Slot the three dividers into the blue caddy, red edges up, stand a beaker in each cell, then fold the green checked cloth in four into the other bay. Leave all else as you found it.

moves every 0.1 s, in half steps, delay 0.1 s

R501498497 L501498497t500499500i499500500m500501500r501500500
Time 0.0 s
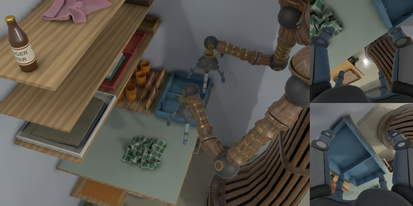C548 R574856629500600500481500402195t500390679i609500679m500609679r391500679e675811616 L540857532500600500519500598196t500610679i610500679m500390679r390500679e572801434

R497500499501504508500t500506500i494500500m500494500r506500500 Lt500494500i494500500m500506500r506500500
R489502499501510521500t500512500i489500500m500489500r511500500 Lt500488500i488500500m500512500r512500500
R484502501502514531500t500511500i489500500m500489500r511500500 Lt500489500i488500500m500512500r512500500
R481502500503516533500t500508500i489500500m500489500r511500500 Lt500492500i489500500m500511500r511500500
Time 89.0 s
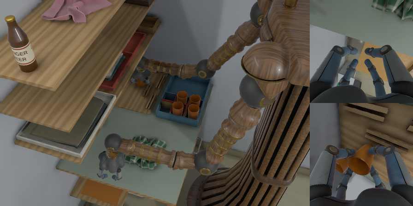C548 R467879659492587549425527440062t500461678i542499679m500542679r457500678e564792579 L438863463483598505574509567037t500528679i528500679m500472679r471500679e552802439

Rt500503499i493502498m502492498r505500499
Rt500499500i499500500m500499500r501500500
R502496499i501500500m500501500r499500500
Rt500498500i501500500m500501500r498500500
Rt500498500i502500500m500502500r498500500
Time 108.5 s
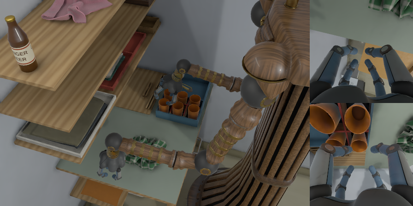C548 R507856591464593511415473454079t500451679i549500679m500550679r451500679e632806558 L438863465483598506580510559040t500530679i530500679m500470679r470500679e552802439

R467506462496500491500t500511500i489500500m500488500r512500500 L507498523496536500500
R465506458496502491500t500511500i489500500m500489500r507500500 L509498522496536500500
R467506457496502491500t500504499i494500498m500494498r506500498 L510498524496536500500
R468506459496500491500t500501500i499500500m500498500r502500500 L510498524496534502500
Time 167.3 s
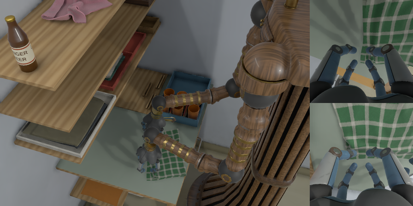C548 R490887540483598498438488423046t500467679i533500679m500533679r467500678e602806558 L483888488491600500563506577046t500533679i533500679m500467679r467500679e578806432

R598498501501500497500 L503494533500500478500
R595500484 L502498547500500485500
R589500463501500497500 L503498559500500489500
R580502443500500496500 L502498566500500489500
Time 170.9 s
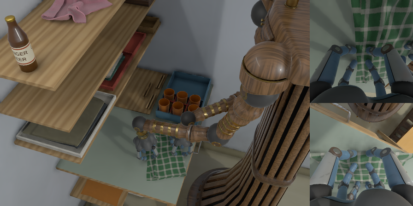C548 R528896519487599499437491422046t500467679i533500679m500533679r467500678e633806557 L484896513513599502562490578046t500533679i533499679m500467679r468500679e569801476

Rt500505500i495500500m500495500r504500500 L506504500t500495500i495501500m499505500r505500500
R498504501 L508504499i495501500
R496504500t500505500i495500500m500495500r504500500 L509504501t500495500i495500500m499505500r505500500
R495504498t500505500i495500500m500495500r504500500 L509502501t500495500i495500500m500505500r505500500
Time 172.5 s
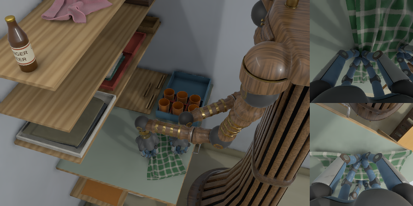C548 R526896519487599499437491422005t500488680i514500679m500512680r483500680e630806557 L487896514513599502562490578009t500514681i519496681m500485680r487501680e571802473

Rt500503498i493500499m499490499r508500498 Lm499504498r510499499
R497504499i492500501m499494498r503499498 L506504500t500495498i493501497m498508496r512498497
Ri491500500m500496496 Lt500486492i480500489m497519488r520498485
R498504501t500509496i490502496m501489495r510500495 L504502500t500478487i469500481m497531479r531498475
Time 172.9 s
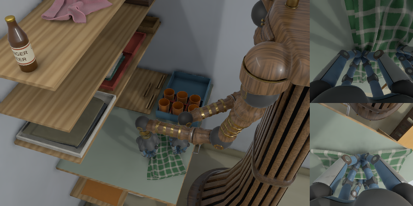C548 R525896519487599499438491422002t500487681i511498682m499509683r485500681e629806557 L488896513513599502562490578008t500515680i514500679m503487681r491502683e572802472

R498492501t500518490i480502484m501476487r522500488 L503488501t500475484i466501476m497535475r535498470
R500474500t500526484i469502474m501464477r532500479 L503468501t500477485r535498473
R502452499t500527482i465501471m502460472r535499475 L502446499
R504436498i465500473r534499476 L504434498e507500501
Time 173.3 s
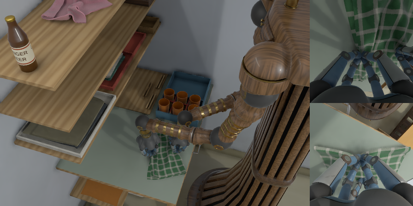C548 R524893519487599499437491423000t500490680i510500681m498508682r487501680e629807557 L488893514514599502562490578004t500512679i511498679m502489679r491502681e572803471

R504454498 L504454498
Rt500523485
hold
R500500500 L500500500
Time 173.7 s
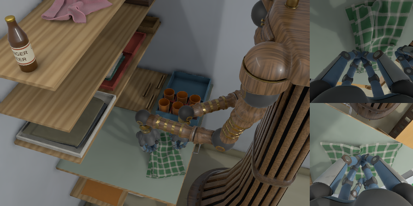C548 R524884519486599499437491423000t500492679i510501680m498508682r489498679e631806557 L489884514513599502562490578004t500512679i511499679m502489679r491502681e574803470

Rm502465470
hold
Rt500522486i468499477m501468473r530502479
Rt500515490i477497484m501475482r521501486
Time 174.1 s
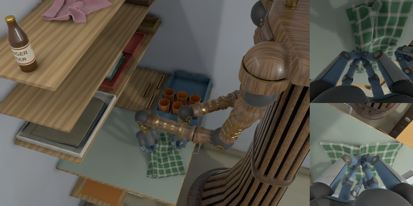C548 R524884519486599499437491423000t500492679i509502680m498509682r489499679e631806557 L488884514514599502562490578004t500512679i511499679m502488679r491502681e574803471

Rt500508495i487496491m501484490r512501493 L502498499
R501500497t500502498i495497496m500492495r504502497
hold
Ri494498497m501492495
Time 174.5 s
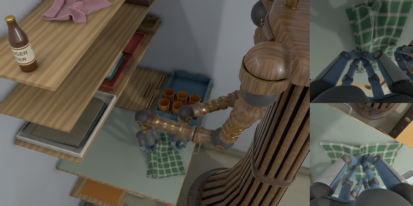C548 R524884519486599499437491423000t500492679i511502680m498510681r487500679e631806557 L489884514514599502562490578004t500512679i511499679m502488679r491502681e574803471

Rt500503498m501492495r505502498
Ri494498497
Rr505502497
Rm501493496r505502497
hold
hold
hold
hold
Ri495499497
Rt500503498
hold
Rr504501498
hold
Ri495499497m501494496
Rt500503498
Rr504501497
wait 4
Rt500501500i499499500m501499500r499501501
Rr500501501
Rm500499499
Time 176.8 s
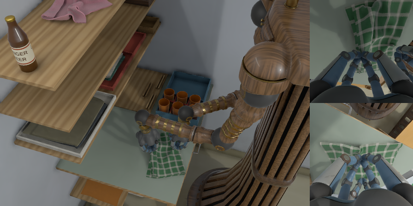C548 R524884519486599499437491423002t500490679i513502680m498511680r485500680e631806557 L489884514514599502562490578004t500512679i511499679m503488680r491501681e574803471

Ri498498499r502501500
Rr503501499
Ri497498499m501498499
Rr504501499
hold
Ri500498498m500499499
Rt500498499m500500499r505501499
hold
Rt500500499m500499499r502502498
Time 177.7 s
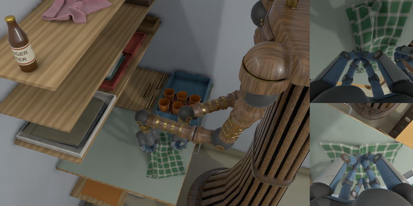C548 R524884519486599499437491423004t500488679i513500679m499512680r487500681e631806557 L489884514514599502562490578004t500512679i511499679m503488680r491501681e574803471

Rt500503498i497499497m499495497r504502496
Ri496499497m499495497
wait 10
Rr503501498
hold
Rt500502499m500497498
hold
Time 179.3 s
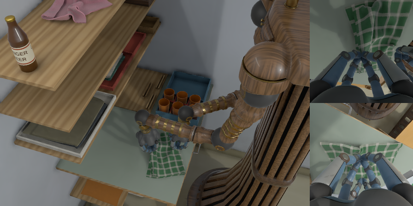C548 R524884519486599499437491423003t500489678i513500678m500511678r487501679e631806557 L489884514514599502562490578004t500512679i511499679m503488680r491502681e574803471

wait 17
Rr504501498
Rm499496498
hold
hold
hold
hold
hold
hold
hold
hold
hold
hold
hold
hold
hold
hold
hold
R503502501t500500499i498499499m499499499r502501499
R503506501499500498500t500491501i507499500m499508500r493501500
R503508501t500483501i518499501m499519501r482501501
R503508501499500498500t500480501i521499501m499523501r478501501
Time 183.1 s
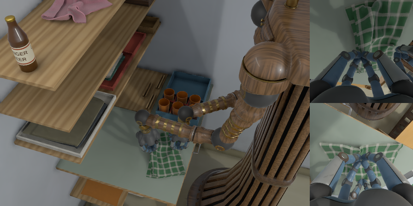C548 R525885519487599499437491423006t500487677i514500678m499513678r486501679e631806557 L489884514514599502562490578004t500512679i511499679m503488680r491501681e574803471

R503510501501500497500t500485500m500517501r484500500
R503510501501500497500t500493500i508500501r492500500
R503508501499498498500m501502500
R503506503499500498500i500501500r500499500
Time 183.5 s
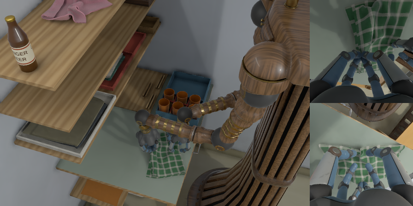C548 R525887519489599499437492422048t500466678i534499679m499534679r466501679e629806557 L489884514514599502562490578004t500512679i511499679m503488680r491501681e574803471

R503506501499500498500
R503506501501500497500r501499500
R503504501
R502504499t500501500
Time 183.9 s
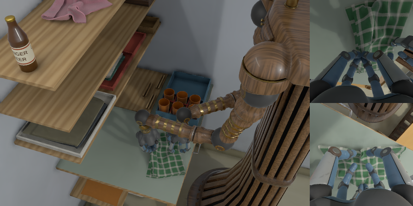C548 R525889520491600499437494422048t500466679i534500679m499534679r466500679e629807557 L489884514514599502562490578004t500512679i511499679m503488680r491501681e574803471

R502512499i499500500m501499500r501500500
R502520499
R502522499
R502522499m500499500
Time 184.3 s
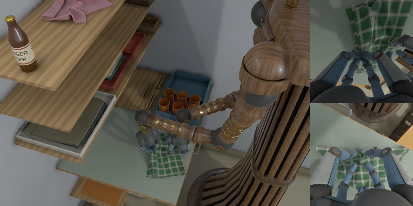C548 R525892520491600499437494422047t500467678i533500679m500533679r467500679e628807557 L489884514514599502562490578004t500512679i511499679m503488680r491501681e574803471

R502520499
R502516499
R502508499
hold
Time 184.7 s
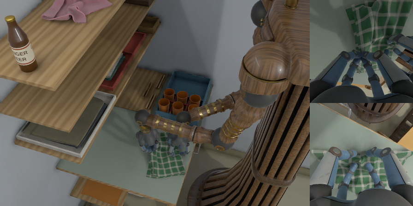C548 R525896520491600499437494422046t500467678i532500678m500533679r467500679e627807557 L489884514514599502562490578005t500512679i511499679m503488680r491502681e574803471

R501504502500500500500
Rt500500501i501501501
hold
hold
Ri501500501
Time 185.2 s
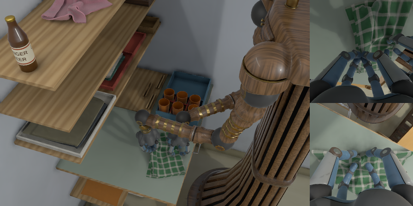C548 R525896520492600499437494422045t500468679i532500679m500533679r467500679e627807557 L489884514514599502562490578005t500512679i511499679m503488680r491502681e574803471

hold
Rt500498501
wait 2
R500504500t500502500i498500500m500497500r503500500
R497504499t500505500i495500500m500495500r505500500
Rm500495500
R495506498t500505500i495500500m500495500r505500500
Rt500506500i495500500m500495500r505500500
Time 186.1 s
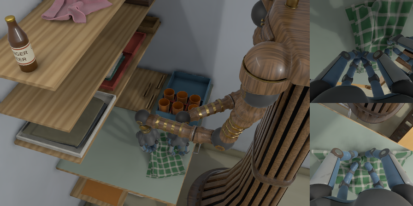C548 R525896520492600499437494422038t500471679i529500679m500529679r471500679e626807557 L489884514514599502562490578005t500512679i511499679m503488680r491502681e574803471

R495504498i495500500m500495500r505500500
R495504498t500506500i495500500m500494500r505500500
R495504498t500506500i495500500m500494500r505500500
Rt500506500i495500500m500494500r505500500
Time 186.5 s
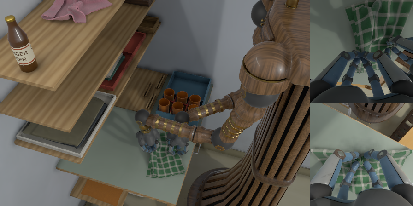C548 R524896520492600500437495422026t500477679i523500679m500522679r477500679e625807557 L489884514514599502562490578005t500512679i511499679m503488680r491502681e574803471

R497504497t500506500i495500500m500494500r506500500
R497504497t500507499i494500499m500494499r506500499
R497504497t500507499i494500499m500493499r506500499
R497504497t500507499i495500500m500494499r506500499
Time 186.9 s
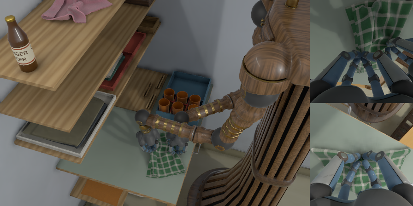C548 R523896519492600499437494422013t500484679i518500679m500516679r483500679e625807557 L489884514514599502562490578005t500512679i511499679m503488680r491502681e574803471

Rt500506500i495500500m500494500r505500500
R497504499t500506499i497501500m500493499r506500499
R496504500t500502499i500501500m500492499r507499499
Rt500505498i496501499m500493498r505499498
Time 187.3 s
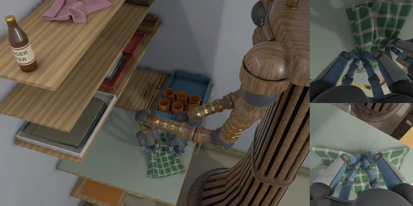C548 R523896519492600499437494422008t500487681i516499680m500514681r485501680e624807557 L489884514514599502562490578005t500512679i511499679m503488680r491501680e574803471

R497506499t500513493i484501491m499483489r516500490
Rt500522487i472502483m499472480r528500481
Rt500527482i466502476m499464473r535500474
Rt500526483i468501477r535499475
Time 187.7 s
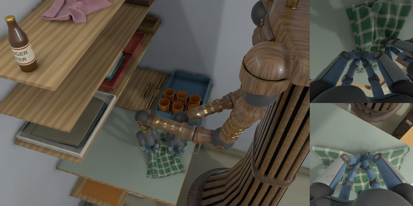C548 R522896519491600499437494422004t500488680i513499679m501512680r486501680e624807557 L489884514514599502562490578005t500512679i511499679m503488680r491501680e574803471

R500502500m499465474
R500492500r534499476
R502478499
R502466499i471501479
R502460499
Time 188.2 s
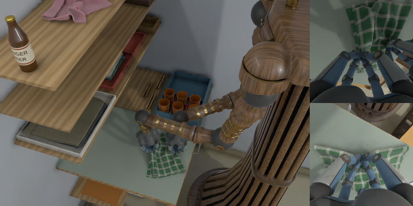C548 R522895519491600499437494422004t500488680i510499677m501511680r486501680e624807557 L489884514514599502562490578005t500512679i511499679m503488680r492501680e574803471

R502458499
R502460499
R502476499
R502492499
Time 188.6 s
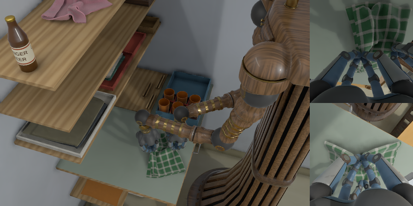C548 R522885519491600499437493422004t500488680i510499677m501511680r486501680e626807557 L489884514514599502562490578005t500512679i511499679m503488680r492501680e574803471

Lr534499474
hold
hold
hold
